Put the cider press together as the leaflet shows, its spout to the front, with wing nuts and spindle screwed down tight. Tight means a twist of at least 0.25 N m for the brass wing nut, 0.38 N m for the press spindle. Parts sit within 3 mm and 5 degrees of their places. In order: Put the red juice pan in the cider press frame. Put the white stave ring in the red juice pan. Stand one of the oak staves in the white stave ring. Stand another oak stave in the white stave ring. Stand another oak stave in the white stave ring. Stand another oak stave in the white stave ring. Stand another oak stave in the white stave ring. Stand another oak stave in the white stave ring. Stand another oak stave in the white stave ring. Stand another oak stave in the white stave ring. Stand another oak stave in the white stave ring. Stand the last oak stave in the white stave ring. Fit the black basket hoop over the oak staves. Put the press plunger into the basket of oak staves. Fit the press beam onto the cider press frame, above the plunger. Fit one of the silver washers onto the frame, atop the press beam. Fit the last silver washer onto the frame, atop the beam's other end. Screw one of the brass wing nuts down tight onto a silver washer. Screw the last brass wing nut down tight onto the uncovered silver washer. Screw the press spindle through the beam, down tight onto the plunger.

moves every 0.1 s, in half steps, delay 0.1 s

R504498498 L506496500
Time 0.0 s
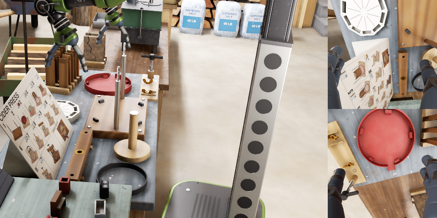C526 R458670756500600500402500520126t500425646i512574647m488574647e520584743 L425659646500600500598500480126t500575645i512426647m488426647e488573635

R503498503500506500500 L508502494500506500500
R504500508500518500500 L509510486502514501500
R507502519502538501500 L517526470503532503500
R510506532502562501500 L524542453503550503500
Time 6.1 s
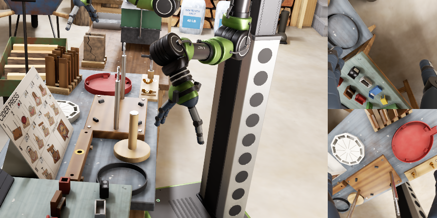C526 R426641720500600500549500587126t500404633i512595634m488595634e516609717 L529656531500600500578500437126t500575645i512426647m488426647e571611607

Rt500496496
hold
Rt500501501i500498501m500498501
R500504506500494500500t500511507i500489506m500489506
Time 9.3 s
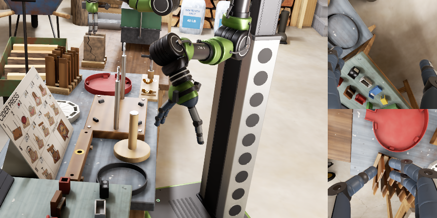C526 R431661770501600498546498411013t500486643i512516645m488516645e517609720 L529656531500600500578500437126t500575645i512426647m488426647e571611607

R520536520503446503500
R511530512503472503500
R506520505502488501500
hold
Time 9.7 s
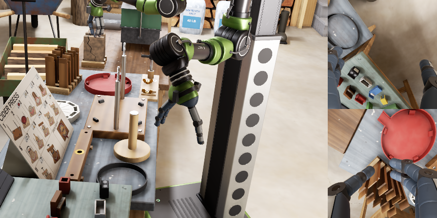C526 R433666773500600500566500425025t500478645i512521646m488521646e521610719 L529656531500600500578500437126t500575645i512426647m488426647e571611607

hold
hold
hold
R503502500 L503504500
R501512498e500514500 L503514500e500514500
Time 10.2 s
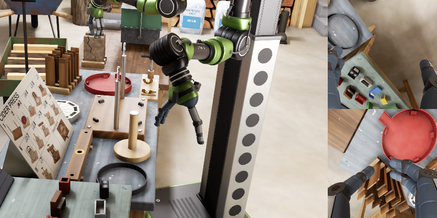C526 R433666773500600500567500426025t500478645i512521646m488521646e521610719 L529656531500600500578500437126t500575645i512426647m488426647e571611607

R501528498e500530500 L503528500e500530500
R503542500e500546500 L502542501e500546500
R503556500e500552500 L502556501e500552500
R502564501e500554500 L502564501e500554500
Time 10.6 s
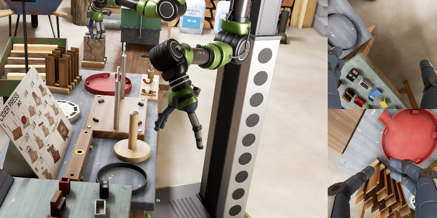C526 R433673773500600500567500426025t500478645i512521646m488521646e521616719 L529662531500600500578500437126t500575645i512426647m488426647e571617607

R502562501e499554502 L503564500e500554500
R502558501e499554502 L503558500e500554500
R502554501e500554500 L503554500e500554500
R503554500e500554500 L503554500e500554500
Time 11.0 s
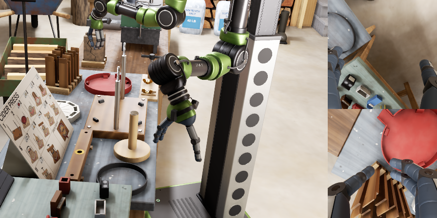C526 R433683773500600500567500426025t500478645i512521646m488521646e521625719 L529673531500600500578500437126t500575645i512426647m488426647e571626607

R503550500e500554500 L501550498e498554499
R501550498e500554500 L500552500e498554499
R501550498e500554500 L500550500e498554499
R500552500e500554500 L502554501e500554500
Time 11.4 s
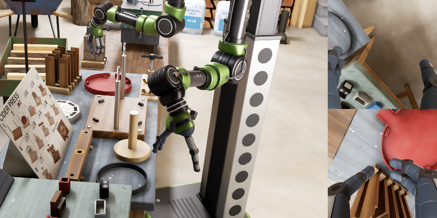C526 R433692773500600500567500426025t500478645i512521646m488521646e521634719 L529681531500600500578500437126t500575645i512426647m488426647e571635607

R502554501e500554500 L503554500e500554500
R502552501e500554500 L503552500e500554500
R503552500e500554500 L503552500e500554500
R503548500e500554500 L502550501e498554499
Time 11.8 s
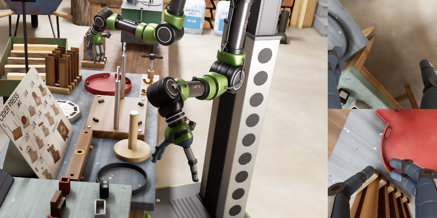C526 R433700773500600500567500426025t500478645i512521646m488521646e521640719 L529689531500600500578500437126t500575645i512426647m488426647e571641607

R503540500e500554500 L502542501e498554499
R502528501e500542500 L502530501e498542499
L501514498
hold
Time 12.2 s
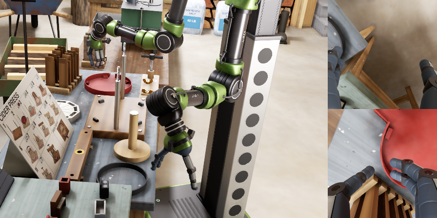C526 R433706773500600500567500426025t500478645i512521646m488521646e522649719 L529696531500600500578500437126t500575645i512426647m488426647e571650607

hold
hold
R503506500
R504512501
R506524505
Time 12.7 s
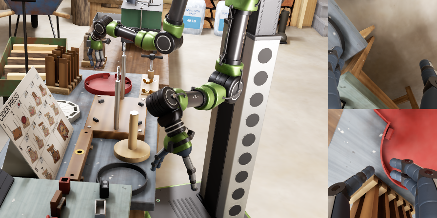C526 R433707773500600500567500426025t500478645i512521646m488521646e521650719 L529696531500600500578500437126t500575645i512426647m488426647e571651607

R508532506499500502500
R508538506
R506536505
R505534504
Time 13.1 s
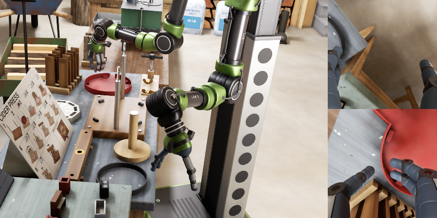C526 R434711774500600500567500426025t500478645i512521646m488521646e522650719 L529696531500600500578500437126t500575645i512426647m488426647e571651607

R503532503
R503532500
R501530498
R501524498
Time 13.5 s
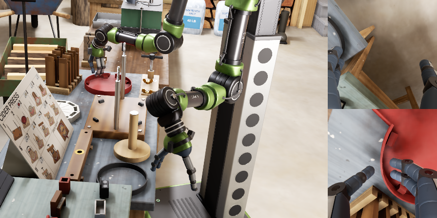C526 R435718774500600500567500426025t500478645i512521646m488521646e521650720 L529696531500600500578500437126t500575645i512426647m488426647e571651607

R502518501
hold
hold
hold
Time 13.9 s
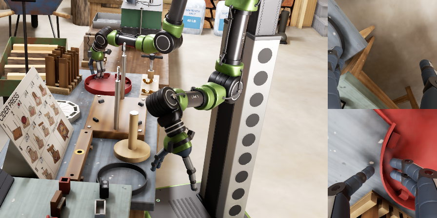C526 R435721774500600500567500426025t500478645i512521646m488521646e521650720 L529696531500600500578500437126t500575645i512426647m488426647e571651607

hold
Rt500505500i500496500m500496500
hold
Rt500505500i500496500m500496500 L502500501
Rt500505500i500496500m500496500
Rt500505500i500496500m500496500
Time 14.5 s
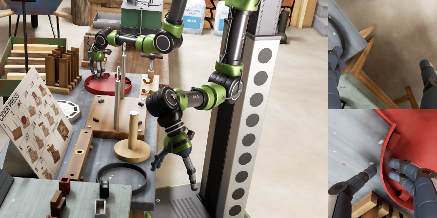C526 R435721774500600500567500426017t500483645i512517646m488517646e521650720 L529696531500600500578500437126t500575645i512426647m488426647e571651607

Rt500505500i500496500m500496500
Rt500505500i500496500m500496500
Rt500505500i500496500m500496500
Rt500501500i500496500m500496500
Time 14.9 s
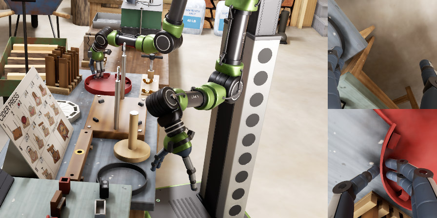C526 R435721774500600500567500426006t500489646i512512646m488512646e521650720 L529696531500600500578500437126t500575645i512426647m488426647e571651607

Ri500496500m500496500
Ri500496500m500496500
Ri500501500m500495500
Rt500505498i500497499m500498499
Rt500515493i500490496m500491496
Rt500523488i500484492m500485492
Rt500518491i500488494m500488494
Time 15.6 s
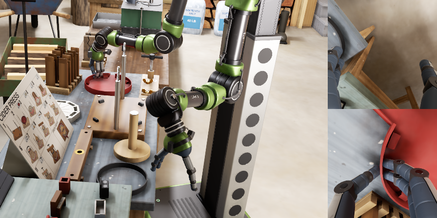C526 R435721774500600500567500426000t500491645i512508646m488507646e521650720 L529696531500600500578500437126t500575645i512426647m488426647e571651607

R500498500494500495500i500487494m500488494
R499498502486500486500
R497498503477500478500
R496498505472500474500
R496496505469500474500
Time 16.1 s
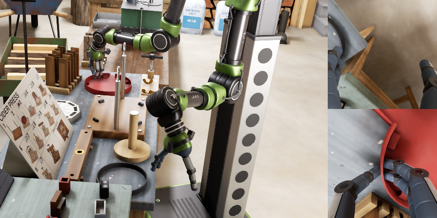C526 R434721774508599491566488426000t500491645i512508646m488508646e514648724 L529696531500600500578500437126t500575645i512426647m488426647e571651607

R496494505468500473500
R498492506468500473500t500515493m500486494
R498490506468500473500
R498488506469500471500t500517492i500484492m500484492
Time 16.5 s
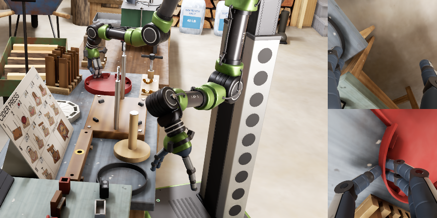C526 R434721774521595476563468429000t500492644i512509647m488509647e505645730 L529696531500600500578500437126t500575645i512426647m488426647e571651607

R496486505469500471500t500519490i500481490m500481490
R496486505469498471500t500521489i500479489m500479489
R496484505469500474500t500520489
R499478504474500478500t500519490i500478488m500478488
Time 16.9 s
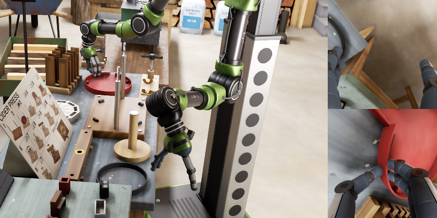C526 R433719775537583458555444438000t500493644i512511648m488510648e489634743 L529696531500600500578500437126t500575645i512426647m488426647e571651607

R500474503483500486500i500476487m500476487
R502472501
R504472498t500518492m500473485
R504474498
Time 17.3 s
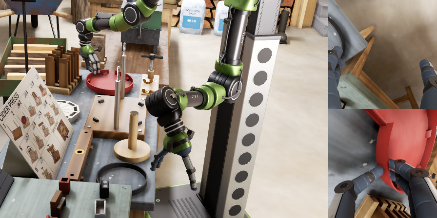C526 R433717776543577452551436443001t500493643i512511648m488513649e484630747 L529696531500600500578500437126t500575645i512426647m488426647e571651607

R504482498495500496500
R503488500
hold
R501492498497500495500
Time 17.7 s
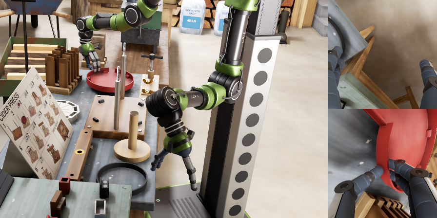C526 R433714775543576451551435444001t500493643i512511648m488512649e485630746 L529696531500600500578500437126t500575645i512426647m488426647e571651607

Rt500517492m500472483
hold
R504494498495500496500
hold
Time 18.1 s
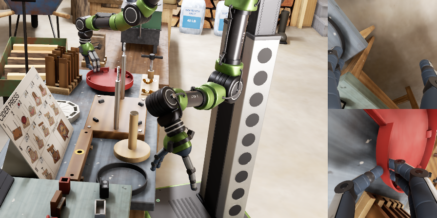C526 R433714775544576451551435444001t500493643i512511648m488512649e485630747 L529696531500600500578500437126t500575645i512426647m488426647e571651607

hold
Rt500516493i500476486
hold
hold
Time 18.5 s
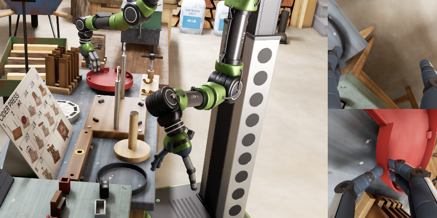C526 R433714776544575451550434444001t500493643i512511648m488512649e484629747 L529696531500600500578500437126t500575645i512426647m488426647e571651607

R503492497
R504492495
hold
Rt500515494m500472483
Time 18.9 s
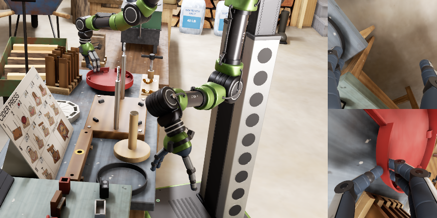C526 R433714775544575451551434444001t500493643i512511648m488512649e485630747 L529696531500600500578500437126t500575645i512426647m488426647e571651607

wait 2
R503488500 L504496498
R503476500i500475485m500471482e500484500 L504484498e498486499
R504460498e501472498 L503468500e498472499
R504442498e501462498 L501450498e497458497
